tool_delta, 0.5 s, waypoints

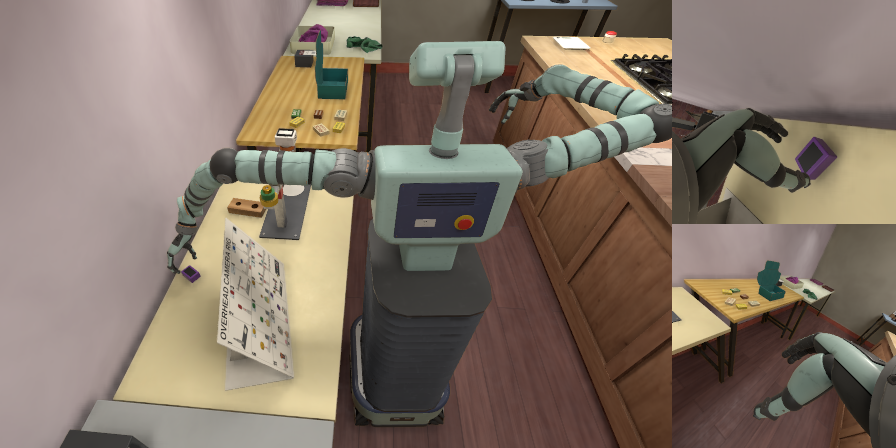R 545 595 1128, -40 91 -5, -13 0 99, 71, tips 13 -3 105, 17 81 105, 3 81 105. L -514 933 765, 14 98 -10, 61 0 80, 57, tips 12 -5 105, 18 -74 106, 3 -74 105. Base. Camera 1762, -1 70 71, 100 1 0

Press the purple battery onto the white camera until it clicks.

R500501500499501500501t500500500i500500500m500501500 L505500528500500500495t500495500i500503500m500501500 B500500499
